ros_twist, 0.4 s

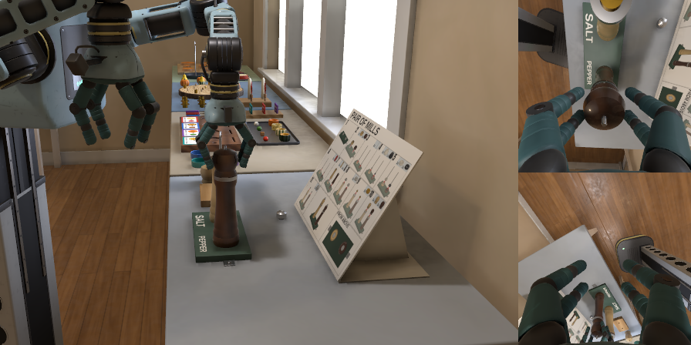R 314 -361 342, 0 0 -100, -98 21 0, 48, tips 18 -32 131, 19 32 131, -19 32 131, -19 -32 131. L 421 -29 208, 0 0 -100, 95 30 0, 54, tips 19 35 130, 19 -35 131, -19 -35 131, -19 35 131. Base. Camera 606 -1130 542, -10 95 -31, 99 11 1

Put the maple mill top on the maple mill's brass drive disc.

right_twist: {linear: {x: 0.000, y: 0.000, z: 0.000}, angular: {x: 0.00, y: 0.00, z: 0.00}}
right_gripper: {position: 0.048}
right_thumb: {thumb_x: 0.000, thumb_y: 0.000, thumb_z: 0.000}
right_index: {index_x: 0.000, index_y: 0.000, index_z: 0.000}
right_middle: {middle_x: 0.000, middle_y: 0.000, middle_z: 0.000}
right_ring: {ring_x: 0.000, ring_y: 0.000, ring_z: 0.000}
left_twist: {linear: {x: -0.002, y: 0.001, z: 0.087}, angular: {x: 0.00, y: 0.00, z: 0.00}}
left_gripper: {position: 0.054}
left_thumb: {thumb_x: 0.000, thumb_y: 0.000, thumb_z: 0.000}
left_index: {index_x: 0.000, index_y: 0.000, index_z: 0.000}
left_middle: {middle_x: 0.000, middle_y: 0.000, middle_z: 0.000}
left_ring: {ring_x: 0.000, ring_y: 0.000, ring_z: 0.000}
cmd_vel: {linear: {x: 0.000, y: 0.000}, angular: {z: 0.000}}
